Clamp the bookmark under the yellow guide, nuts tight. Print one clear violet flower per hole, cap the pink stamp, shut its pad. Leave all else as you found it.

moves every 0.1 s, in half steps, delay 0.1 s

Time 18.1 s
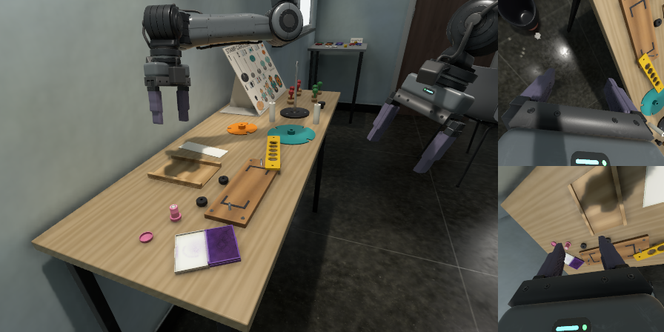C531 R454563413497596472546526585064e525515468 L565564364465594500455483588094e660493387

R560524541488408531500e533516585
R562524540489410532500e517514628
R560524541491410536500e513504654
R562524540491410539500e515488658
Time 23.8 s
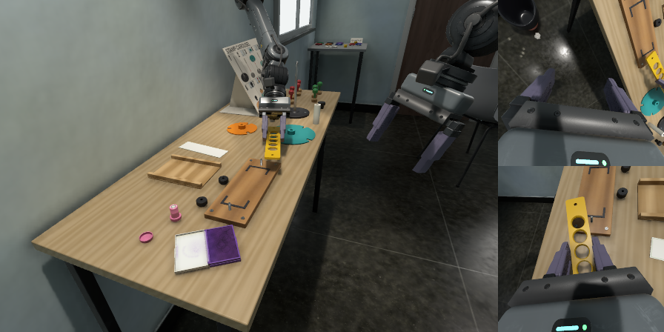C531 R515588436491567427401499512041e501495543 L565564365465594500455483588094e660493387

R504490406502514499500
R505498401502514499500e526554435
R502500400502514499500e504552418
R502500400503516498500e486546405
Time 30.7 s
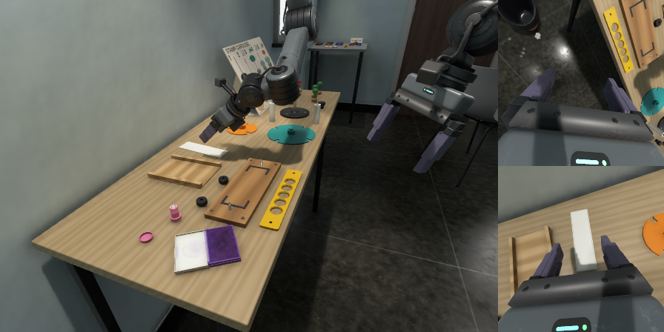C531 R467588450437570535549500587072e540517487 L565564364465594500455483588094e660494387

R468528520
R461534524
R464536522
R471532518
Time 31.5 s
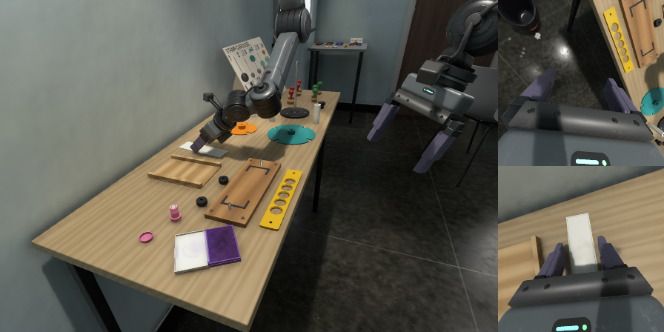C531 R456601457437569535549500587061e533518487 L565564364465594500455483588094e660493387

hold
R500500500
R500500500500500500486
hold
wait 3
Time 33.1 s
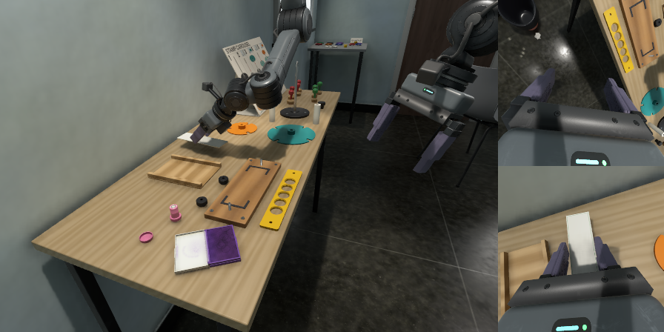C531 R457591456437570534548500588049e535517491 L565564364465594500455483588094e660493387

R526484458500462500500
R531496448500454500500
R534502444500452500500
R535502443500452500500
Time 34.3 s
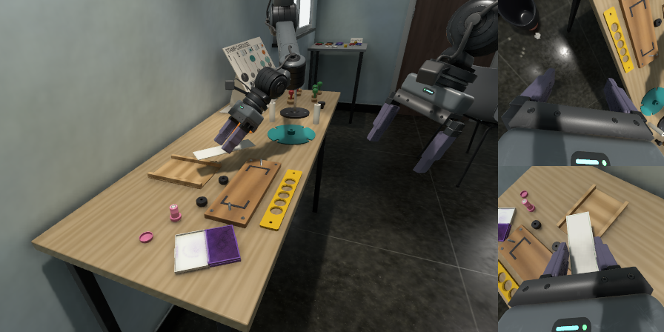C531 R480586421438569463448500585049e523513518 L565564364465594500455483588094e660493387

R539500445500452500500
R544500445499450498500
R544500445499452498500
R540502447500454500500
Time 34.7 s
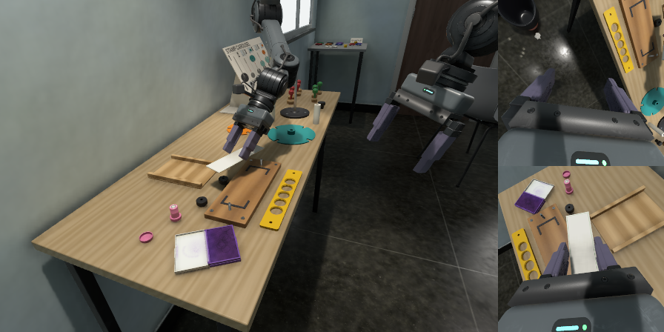C531 R489586410454569445423500564049e514512520 L565564364465594500455483588094e660493387

R531508455500462500500
R522516463500472500500
R511518477499484498500
R502514487
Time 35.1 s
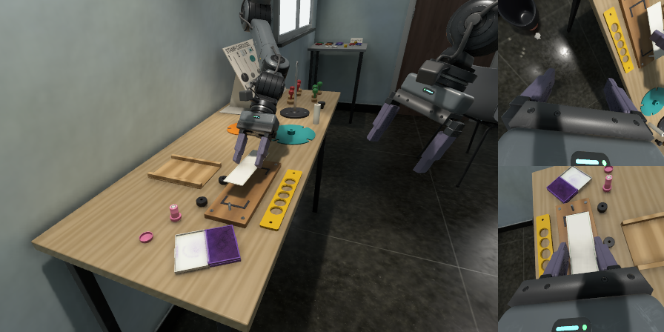C531 R497589399472569434408499538049e505511516 L565564364465594500455483588094e660493387

R498508497500498500500
R499502498
hold
hold
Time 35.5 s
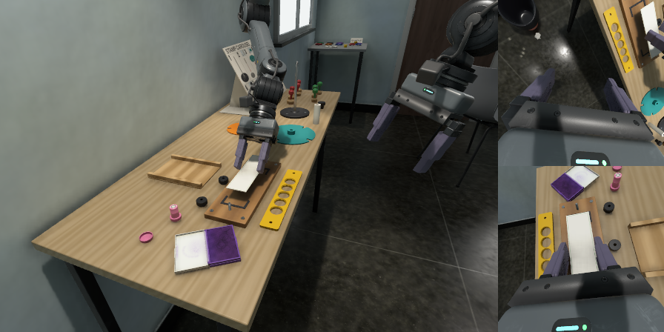C531 R497590398473569433407500537049e505511515 L565564364465594500455483588094e660493387

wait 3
R493504488507500503500e490504483
R487508480510500505500e479504466
R487516480508500505500e486504469
R495528491
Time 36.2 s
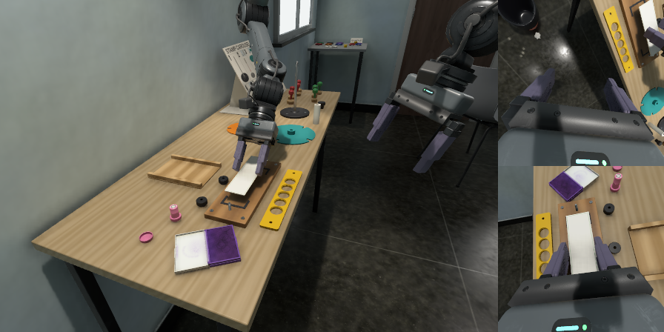C531 R495592395472572436407496537049e502512510 L565564364465594500455483588094e660493387

R502528499
R502518499
R498508497
R498504497
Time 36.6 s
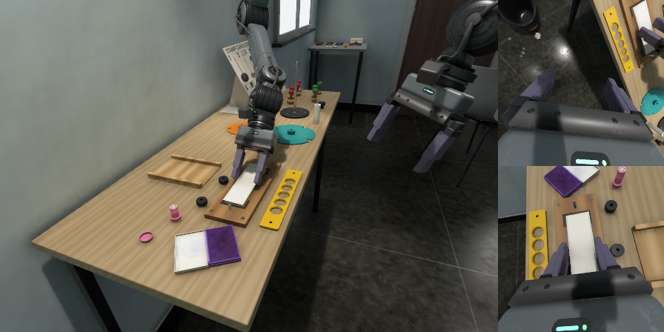C531 R494597395471572437407495537049e503513507 L565564364465594500455483588094e660493387

R500502496
R500500496
R500500496497500499500
R499502498494500499507
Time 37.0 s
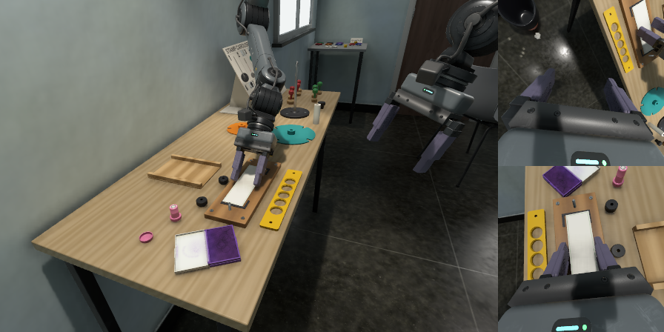C531 R494597394471572437407495537049e503513507 L565564364465594500455483588094e660493387

hold
hold
hold
hold
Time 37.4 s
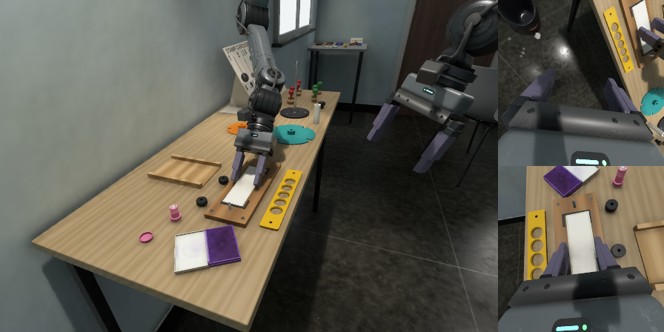C531 R494597394472571435407496537055e503513507 L565564364465594500455483588094e660493387

hold
hold
R503500498
R505500497
R508500498
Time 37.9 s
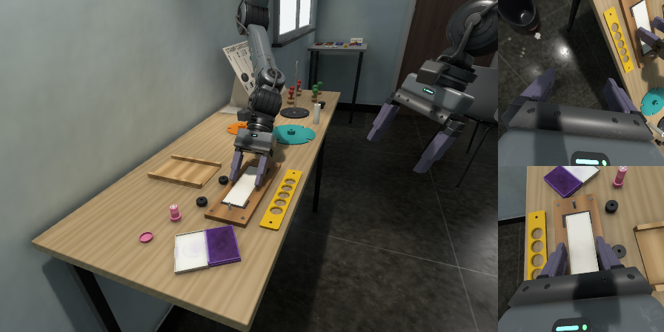C531 R494597394472571435407496537056e503513507 L565564364465594500455483588094e660493387

R508500498
R506500499
R503500498
R502500499
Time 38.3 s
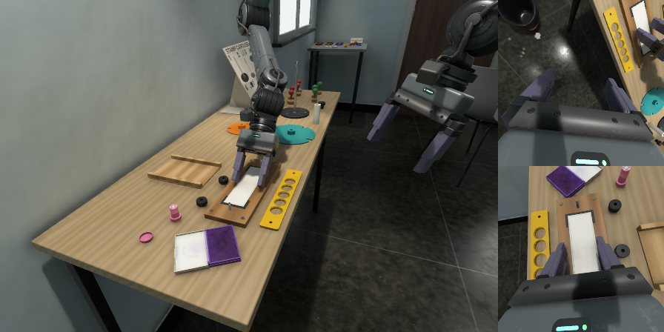C531 R496597393472571435407496537056e504514506 L565564364465594500455483588094e660493387

R502500499
hold
hold
R497500502500500500510
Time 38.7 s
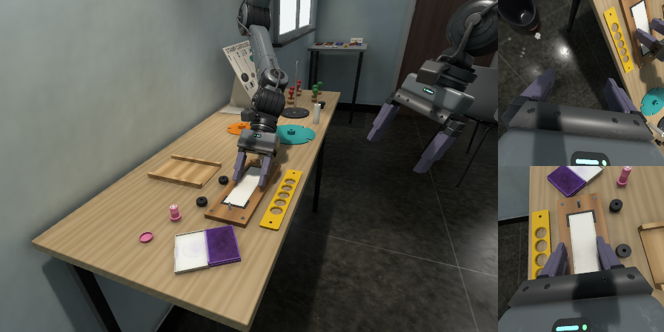C531 R496597393472571435407496537056e504514506 L565564364465594500455483588094e660493387

R494498501
R492492502
R496484505
R503472517499500498500
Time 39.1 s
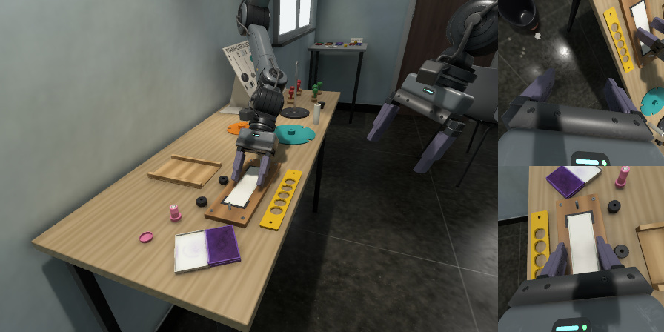C531 R495596394472571435407496537063e503513507 L565564364465594500455483588094e660493387

R510466531499500498528
R516466549496500498500
R521468557496500498500e499480559
R519476547
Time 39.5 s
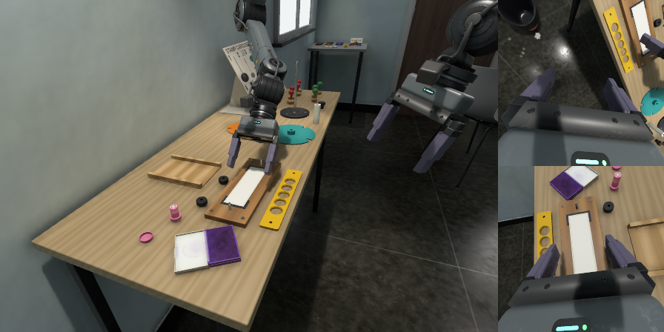C531 R498589402473570434407499537094e501509519 L565564364465594500455483588094e660493387

R512484530499500498500
R506492513
hold
hold
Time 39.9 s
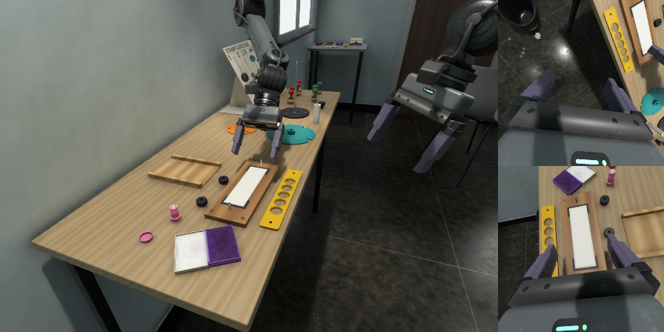C531 R500586408474570434407500537094e501507523 L565564364465594500455483588094e660494387

R500500500
hold
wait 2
R515502493498500501470
R531504486
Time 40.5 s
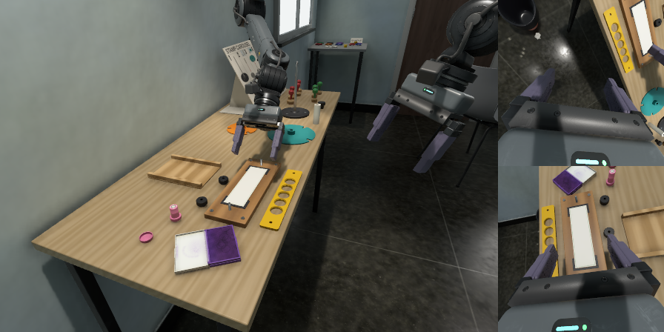C531 R500586408474570434407500537094e502508522 L565564364465594500455483588094e660494387

R554504476496500500500
R567504468e538522467
R573506467497500502500e530522458
R566504469497502502500e520520457
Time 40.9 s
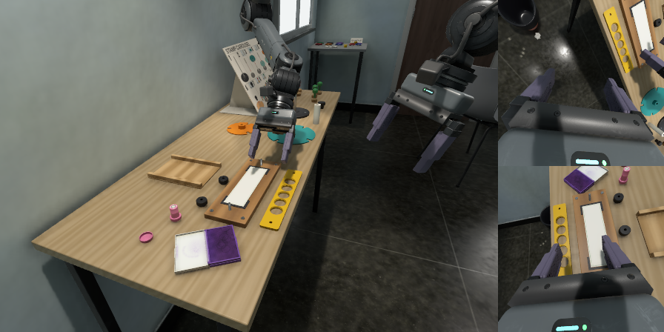C531 R513587402473568432407500537064e509512516 L565564364465594500455483588094e660493387

R547504478e511512465
R526502489498500501500e504506479
R511500495e499502491
hold
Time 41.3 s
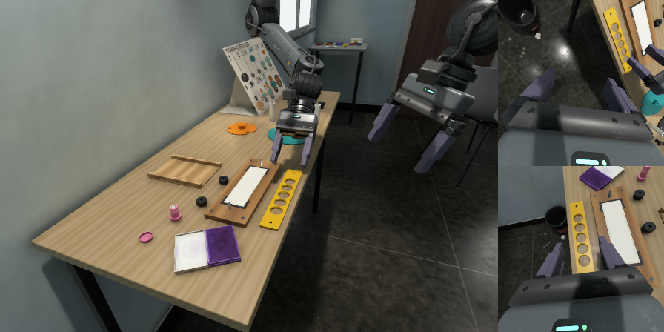C531 R522588398472566431407500537064e510514510 L565564364465594500455483588094e660494387

hold
hold
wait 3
R496510490500500500489
R491520477
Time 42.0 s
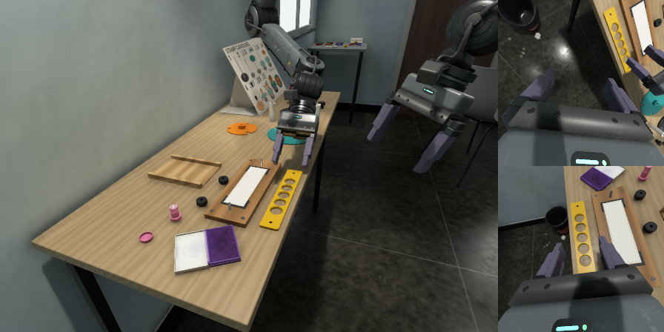C531 R522588398472566431407500537064e510514509 L565564364465594500455483588094e660493387

R484528463
R483534457
R484536458
R486534466
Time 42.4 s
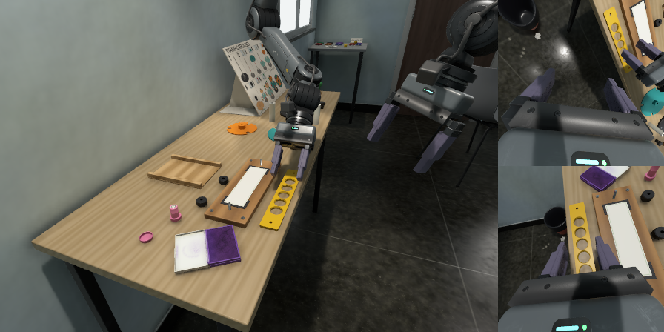C531 R518595390472566430407500537053e511516500 L565564364465594500455483588094e660493387

R492528479
R496522493
R500516500
R500508500
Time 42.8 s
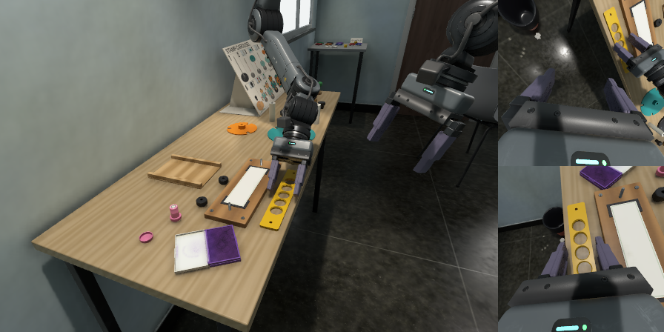C531 R517600386472566431407500537053e513517496 L565564364465594500455483588094e660493387

R500504500
hold
R500502500500500500483
hold
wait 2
